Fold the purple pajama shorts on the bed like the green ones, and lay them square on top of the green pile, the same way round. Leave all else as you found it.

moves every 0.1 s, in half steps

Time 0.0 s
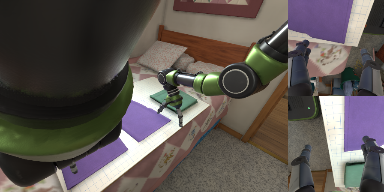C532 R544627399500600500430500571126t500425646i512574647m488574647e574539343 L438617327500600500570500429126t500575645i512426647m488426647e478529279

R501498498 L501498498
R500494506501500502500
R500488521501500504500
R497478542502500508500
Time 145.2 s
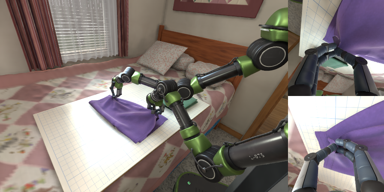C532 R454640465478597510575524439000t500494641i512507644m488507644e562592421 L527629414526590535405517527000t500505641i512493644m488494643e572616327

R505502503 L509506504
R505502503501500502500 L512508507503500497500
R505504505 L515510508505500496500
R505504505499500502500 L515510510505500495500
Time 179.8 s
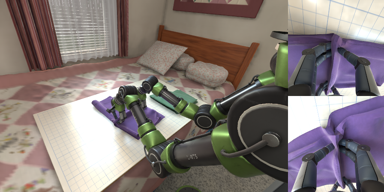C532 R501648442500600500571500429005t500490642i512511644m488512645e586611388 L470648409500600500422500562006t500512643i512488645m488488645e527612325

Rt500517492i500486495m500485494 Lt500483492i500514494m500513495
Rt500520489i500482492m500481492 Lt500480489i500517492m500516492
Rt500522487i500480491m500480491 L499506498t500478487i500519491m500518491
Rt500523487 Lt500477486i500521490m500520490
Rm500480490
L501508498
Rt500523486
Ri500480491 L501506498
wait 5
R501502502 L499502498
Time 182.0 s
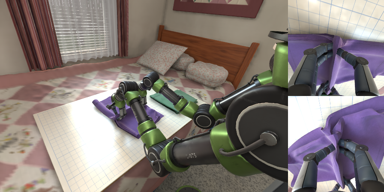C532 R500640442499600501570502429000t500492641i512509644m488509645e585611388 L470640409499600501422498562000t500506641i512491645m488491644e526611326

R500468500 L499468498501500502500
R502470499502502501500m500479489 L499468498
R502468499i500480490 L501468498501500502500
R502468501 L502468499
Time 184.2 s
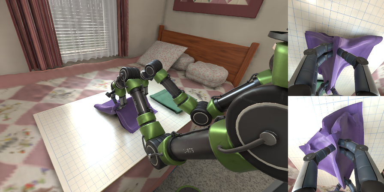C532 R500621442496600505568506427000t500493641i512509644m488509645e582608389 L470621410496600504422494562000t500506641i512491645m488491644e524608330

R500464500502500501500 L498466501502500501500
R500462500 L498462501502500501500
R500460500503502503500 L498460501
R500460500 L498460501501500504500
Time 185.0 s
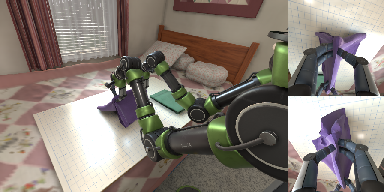C532 R500608443493600506567509426000t500493641i512509644m488509645e577605392 L469608411494600506423491563000t500506641i512491645m488491644e522605335

R500458500502502501500 L498460501502500501500
R500460500 L498460501
R500460500503500503500 L498460501503500503500
R500458500 L499460502
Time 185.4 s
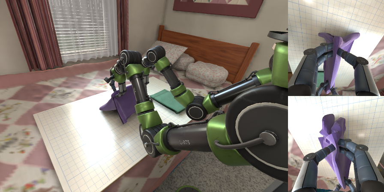C532 R499602443492599508566511426000t500493641i512509644m488509645e575602393 L468602411492599508423489563000t500506641i512491645m488491644e520602337

R500458500503502503500 L499460502
R502460499 L498460501501502502500
R500460500501502502500 L498460501503502503500
R500460500501502502500 L498460501
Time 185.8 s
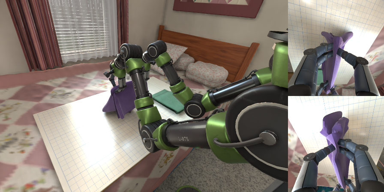C532 R499595443491599509565513425000t500493641i512509644m488509645e572600394 L468595412491599509424487563000t500506641i512491645m488491644e519600340

R500460500 L498460501
R502458499503502503500 L498458501502500501500
R502460499 L498458501
R502460499 L500460500501500504500
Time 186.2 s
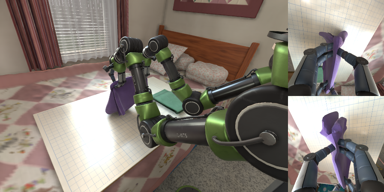C532 R499589443490599510564514425000t500493641i512509644m488509645e570597395 L467589412491599510424486563000t500506641i512491645m488491644e517597343

R500460500502502501500 L498460501
R500460500 L501460502503502503500
R500460500502502501500 L498460501
R501460502 L498460501
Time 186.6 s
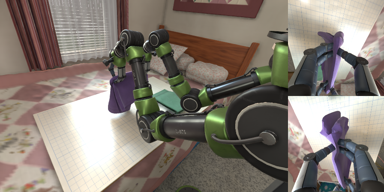C532 R498581444489599511563516424000t500493641i512509644m488509645e567594397 L467581413489599512424484563000t500506641i512491645m488491644e516594345

R502462499501500504500 L498464501502500501500
R502466499 L500466500
R502470499501502502500 L500470500501500502500
R502474499502502501500 L500472500501500502500
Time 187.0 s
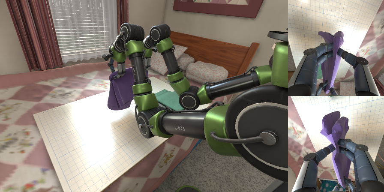C532 R498576444488599512563517424000t500493641i512509644m488509645e564591398 L466576413488599512424483563000t500506641i512491645m488491644e514591348

R502476499 L500478500
R502482499 L500482500
R502488499 L501488498
hold
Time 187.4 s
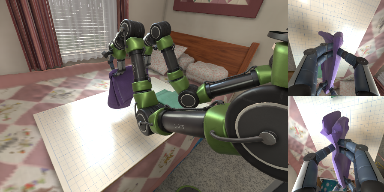C532 R498573444487598513563518424000t500493641i512509644m488509645e563589398 L466573413488598512425483563000t500506641i512491645m488491644e513589349

L501496498
hold
hold
hold
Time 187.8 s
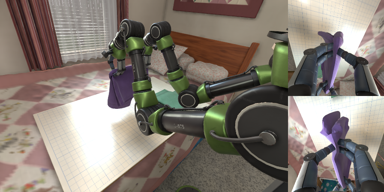C532 R498573444487598513563518424000t500493641i512509644m488509645e563589398 L466573413488598512425483563000t500506641i512491645m488491644e513589349

hold
hold
hold
hold
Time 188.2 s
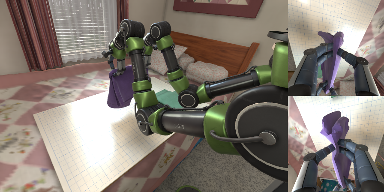C532 R498573444487598513563518424000t500493641i512509644m488509645e563589398 L466573413488598512425483563000t500506641i512491645m488491644e513589349

hold
hold
hold
hold
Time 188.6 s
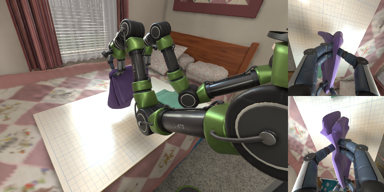C532 R498573444487598513563518424000t500493641i512509644m488509645e563589398 L466573413488598512425483563000t500506641i512491645m488491644e513589349

hold
hold
hold
hold
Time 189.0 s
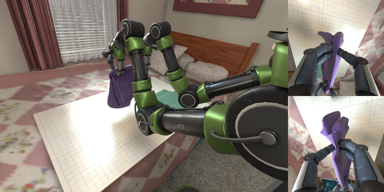C532 R498573444487598513563518424000t500493641i512509644m488509645e563589398 L466573413488598512425483563000t500506641i512491645m488491644e513589349

hold
hold
hold
hold
hold
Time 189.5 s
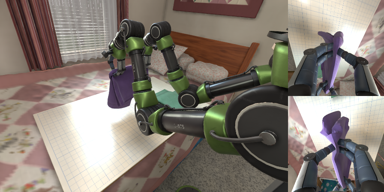C532 R498573444487598513563518424000t500493641i512509644m488509645e563589398 L466573413488598512425483563000t500506641i512491645m488491644e513589349

hold
hold
hold
hold
hold
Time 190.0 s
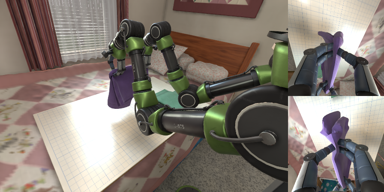C532 R498573444487598513563518424000t500493641i512509644m488509645e563589398 L466573413488598512425483563000t500506641i512491645m488491644e513589349

hold
hold
hold
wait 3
B500495500
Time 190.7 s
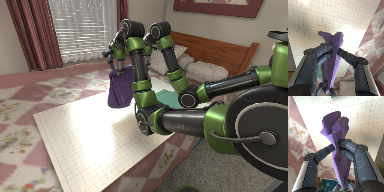C532 R498573444487598513563518424000t500493641i512509644m488509645e563589398 L466573413488598512425483563000t500506641i512491645m488491644e513589349

B500486500
L504498501501500502500 B500475501
B499465501
B499457500
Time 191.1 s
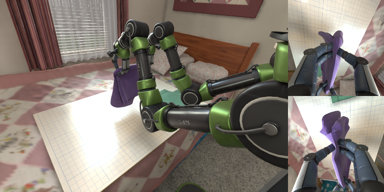C532 R504573450488598513563518424000t500493641i512509644m488509645e570589405 L472573420488598513424482563000t500506641i512491645m488491644e520589356

B499449500
B500443501
B499438501
B499435501
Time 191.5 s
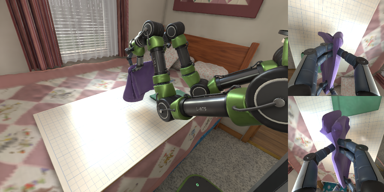C532 R522573467487598513563518424000t500493641i512509644m488509645e587589422 L490573437488598513424482563000t500506641i512491645m488491644e537589372

B499433501
B499432501
B499433501
B499436501
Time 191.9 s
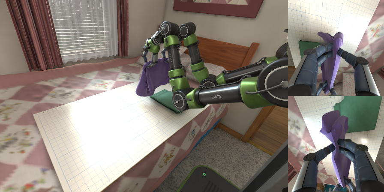C532 R540573485487598513563518424000t500493641i512509644m488509645e607589443 L508573455487598513424482563000t500506641i512491645m488491644e558589393

B499440500
B500446500
B500453501
B499462501
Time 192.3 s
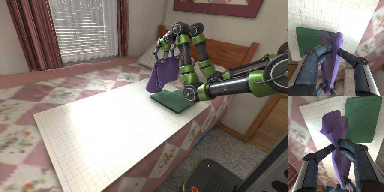C532 R559573505487598512563518425000t500493641i512509644m488509645e624589459 L527573474487598512424482563000t500506641i512491645m488491644e575589410

B499471500
B500480500
R498496494 B500490500
hold
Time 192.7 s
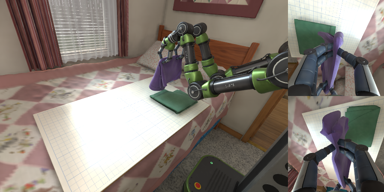C532 R566573512487598512563518425000t500493641i512509644m488509645e630589466 L534573481487598512424482563000t500506641i512491645m488491644e581589416

hold
hold
hold
hold
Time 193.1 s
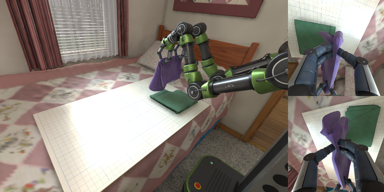C532 R565573511487598513563518425000t500493641i512509644m488509645e630589466 L533573480487598513424482563000t500506641i512491645m488491644e581589416

hold
R501498498
hold
hold
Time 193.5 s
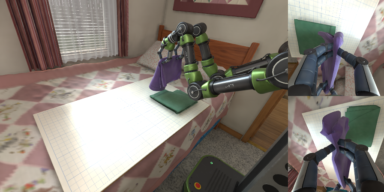C532 R565573511487598513563518425000t500493641i512509644m488509644e630589466 L533573480487598513424482563000t500506641i512491645m488491644e581589416

L501498498
hold
hold
hold
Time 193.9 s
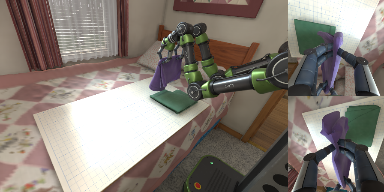C532 R565573511487598513563518425000t500493641i512509644m488509644e630589466 L533573480487598513424482563000t500506641i512491645m488491644e581589416

hold
hold
hold
hold
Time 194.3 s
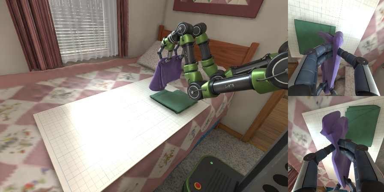C532 R565573511487598513563518425000t500493641i512509644m488509644e630589466 L533573480487598513424482563000t500506641i512491645m488491644e581589416

hold
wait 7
R502498499
R501500502 L500500500
R501502504502500501500 L499502502502500501500
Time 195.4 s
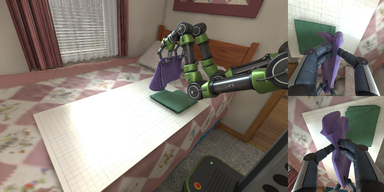C532 R565573511487598513563518425000t500493641i512509644m488509644e630589466 L533573480487598513424482563000t500506641i512491645m488491644e581589416

R498506507503500503500 L498506507504500505500
R496508507505500505500 L496508507506502507500
R496510509506500507500 L496510509506502507500
R496512509506500507500 L494512510506502507500
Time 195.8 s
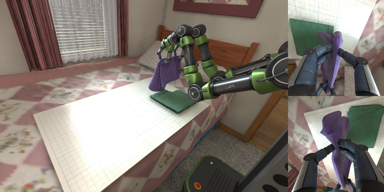C532 R564575513485598515563521425000t500493641i512509644m488509644e632591465 L532575482485598515425478563000t500506641i512491645m488491644e582591415

R495512512506500507500 L495512512506500507500
R495512512506502507500 L495512512506500507500
R495512512506502507500 L493512512506500507500
R495512512506500507500 L493512510506502507500
